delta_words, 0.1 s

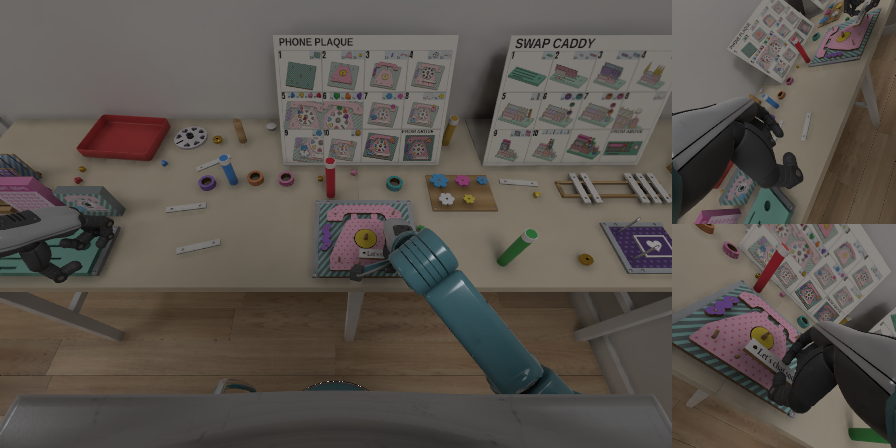R 109 557 281, 1 100 0, 8 0 100, 7, tips 18 31 107, 18 61 109, 6 45 63. L -389 435 217, 0 100 0, -50 0 -87, 17, tips 17 -24 106, 17 -70 108, 6 -44 74. Base. Head 0 57. Camera 1388, 0 84 54, 100 0 0

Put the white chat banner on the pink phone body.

R left 7 down 14 near 2 tipaway 0 close 7t500515491i503484491m500500500 L right 0 tipaway 0 open 1t500500500i500499500m500500500 B500500500
